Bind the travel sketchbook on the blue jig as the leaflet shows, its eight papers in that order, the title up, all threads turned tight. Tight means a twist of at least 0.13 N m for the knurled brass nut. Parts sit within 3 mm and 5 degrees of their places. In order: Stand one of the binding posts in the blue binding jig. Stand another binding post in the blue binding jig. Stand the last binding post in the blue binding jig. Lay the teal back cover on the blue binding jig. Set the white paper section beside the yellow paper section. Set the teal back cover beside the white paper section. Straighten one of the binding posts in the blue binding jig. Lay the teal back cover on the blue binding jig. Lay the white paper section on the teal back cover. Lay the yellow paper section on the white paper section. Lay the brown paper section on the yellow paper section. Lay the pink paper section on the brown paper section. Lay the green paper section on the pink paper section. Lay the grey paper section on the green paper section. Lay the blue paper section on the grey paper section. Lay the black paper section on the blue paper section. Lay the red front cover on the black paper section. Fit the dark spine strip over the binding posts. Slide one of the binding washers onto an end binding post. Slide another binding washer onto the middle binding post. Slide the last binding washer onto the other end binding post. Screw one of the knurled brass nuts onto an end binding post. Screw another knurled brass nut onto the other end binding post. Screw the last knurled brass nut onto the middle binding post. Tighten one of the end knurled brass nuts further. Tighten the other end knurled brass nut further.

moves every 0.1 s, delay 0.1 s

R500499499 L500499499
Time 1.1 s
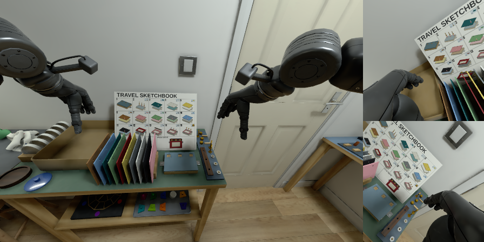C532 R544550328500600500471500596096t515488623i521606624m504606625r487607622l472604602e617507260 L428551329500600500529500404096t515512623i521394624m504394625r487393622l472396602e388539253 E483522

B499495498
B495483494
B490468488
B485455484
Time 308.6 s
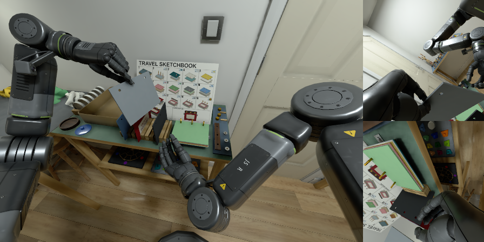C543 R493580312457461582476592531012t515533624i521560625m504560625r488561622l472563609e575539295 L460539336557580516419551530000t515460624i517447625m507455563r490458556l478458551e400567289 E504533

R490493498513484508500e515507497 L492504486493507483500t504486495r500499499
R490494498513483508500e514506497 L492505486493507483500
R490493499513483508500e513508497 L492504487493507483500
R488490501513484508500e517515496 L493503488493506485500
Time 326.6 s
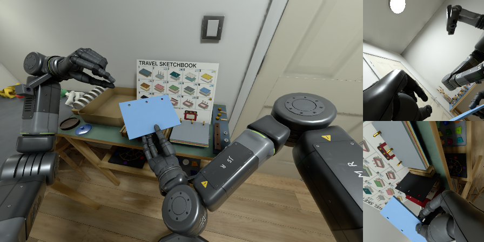C543 R483567311461456581484590541000t516540624i522554625m504553625r487550621l472550610e565545297 L451536330584554494450582529001t515465624i516441625m506456574r490460566l479460559e399578285 E504533

R506497494491517493500e473507501 L520512508508493517500
R506497494491517492500e472495499 L522513508508493519500
R506497494491517491500e470467494 L522513509508492519500
R506495495492517492500e470449489 L522512508508492518500
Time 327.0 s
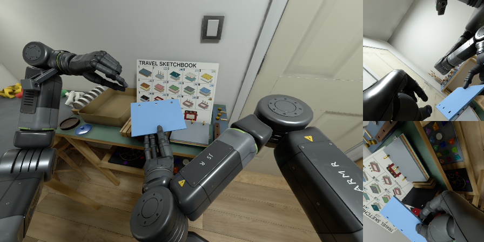C543 R485567309477470593502595531000t516540624i522554625m505553625r488550622l472550610e555545297 L458542333571570506432566531001t515465624i516441625m506456574r490460566l479460559e399574286 E504533

R506496495492518492500e471450486 L521513508508493518500
R506497495491518492500e475462486 L521513508508493518500
R506497495491517492500e477470487 L522514509508493518500
R506497495490517492500e480474486 L523514508509493518500
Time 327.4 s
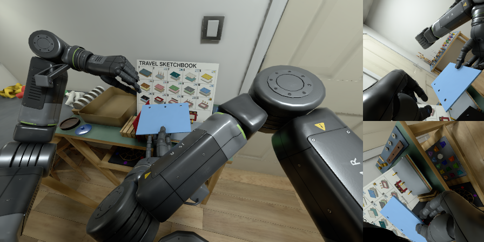C543 R488566308496482598519596518000t516540624i522554625m505553625r488550621l472550610e544528293 L465548338551584520415544529001t515465624i516441625m506456574r490460566l479460559e401570288 E504533

R506498495490517492500e480481487 L523515508508493518500
R507498496491517492500e483483488 L522514508508493518500
R509502497490517493500e487489491 L522518508508493518500
R514511499488515497500e499499499 L519526507508494516500e505497503
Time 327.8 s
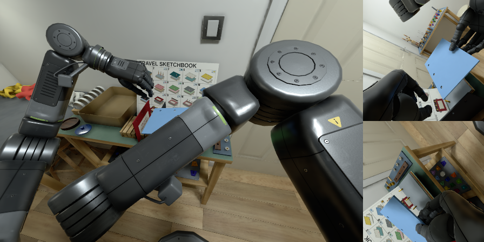C543 R491566306517494598532595500000t516540624i522554625m505553625r488550621l472550610e537519288 L472554342527591533405519524001t515465624i516441625m506456574r490460566l479460559e404566291 E504533

R521522502487511502500 L516535506506494513500
R526532505488504509500e532524518 L510536503504497508500e500507498
R527537507490498513500e544529520 L506532501e497516494
R524535507493495514500e544526516 L502519500
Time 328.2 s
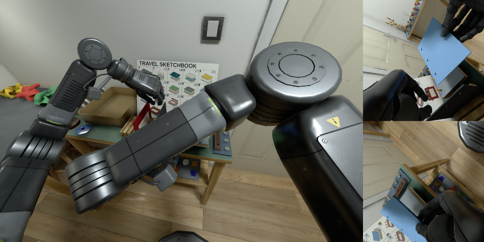C543 R498574307531509595530594481000t516540624i522554625m505553625r488550621l472550610e541522290 L477566345508591541402500518001t515465624i516441625m506456574r490460566l479460559e405567292 E504533

R518527505496495512500e537523511
R511516501498496508500e525519507
Re511511503
hold
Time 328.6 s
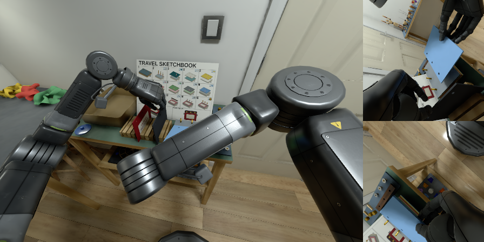C543 R505586309523521595516596475000t516540624i522554625m505553625r488550621l472550610e555531295 L477571345508591542402500519001t515465624i516441625m506456574r490460566l479460559e404570291 E504533

L500499498500499500500
hold
L501499499
Rt500518493r501496498
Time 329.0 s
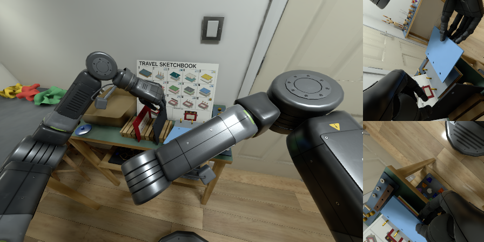C543 R505586310523521595515596475000t516540624i522554625m505553625r488550621l472550610e555532295 L477571345507590542402500518001t515465624i516441625m506456574r490460566l479460559e404570291 E504533

R502498507502499501500e503492498
R505496521506497503500e513483496
R508496532508496504500i498487495m500498500r500497498e520484496
R510497537507496504500e522492497
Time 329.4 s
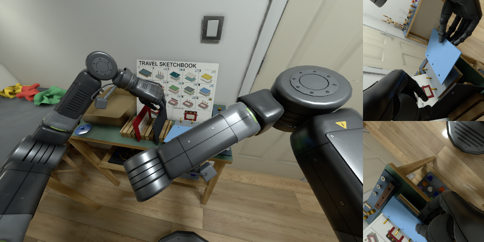C543 R505586313521519596514596478000t516540624i522554625m505553625r488550621l472550610e557529294 L477571345507591542402500518001t515465624i516441625m506456574r490460566l479460559e404570291 E504533

R509501533
R507504527e515509502
R504506516e508512503
R502503507e504509502
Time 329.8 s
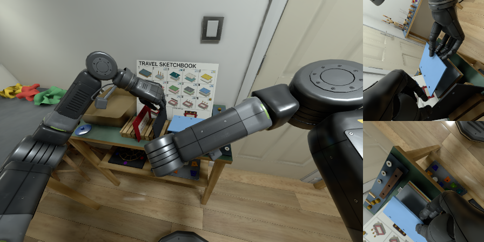C543 R508586326517514598512598484000t516540624i521554626m505553626r488549620l472550610e564528294 L477571345507590542402500518001t515465624i516441625m506456574r490460566l479460559e404570291 E504533

Rr501499499e502504501
hold
hold
hold
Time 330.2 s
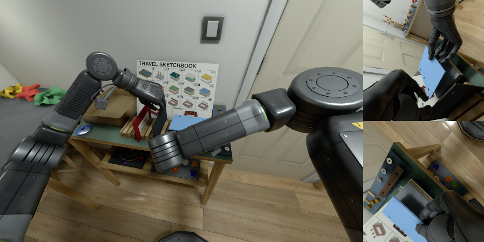C543 R509587328517514598512598484000t516540624i521554626m505553626r488550620l472550610e565531295 L477572345507591542402500518001t515465624i516441625m506456574r490460566l479460559e404570291 E504533

Rm500498498r500499499
hold
hold
hold
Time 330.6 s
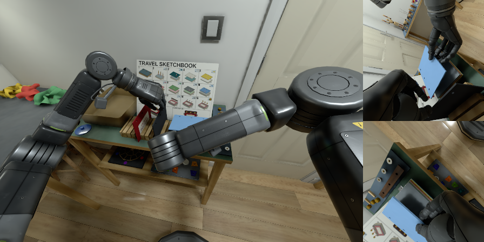C543 R509587328517514598512598484000t516540624i521554626m505553625r488550620l472550610e565531295 L477571345507590542402500518001t515465624i516441625m506456574r490460566l479460559e404570291 E504533

R500502499502502499500r500499500
R500505499504504498500
R499508499503504498500
R500509498
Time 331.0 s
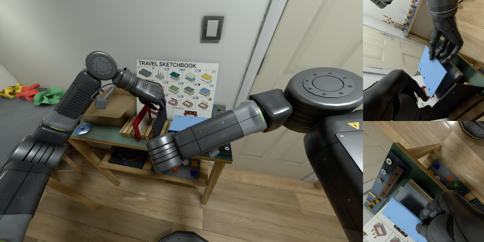C543 R508588328519511597512598486000t516540624i521554626m505554625r488551621l472550610e563531295 L477571345507591542402500518001t515465624i516441625m506456574r490460566l479460559e404570291 E504533

R501509499
R501508499
R501505499
hold
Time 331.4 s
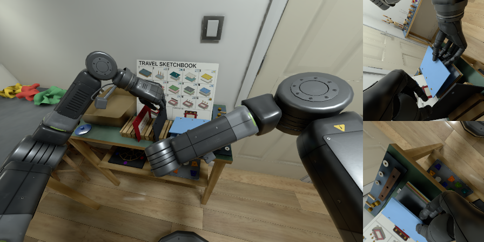C543 R508591328521510597513598487000t516540624i521554626m505554625r488551621l472550610e561534296 L477571345507591542402500518001t515465624i516441625m506456574r490460566l479460559e404570291 E504533

hold
hold
R501500500499500502500 L501508499
R501501501498500504500 L501518500
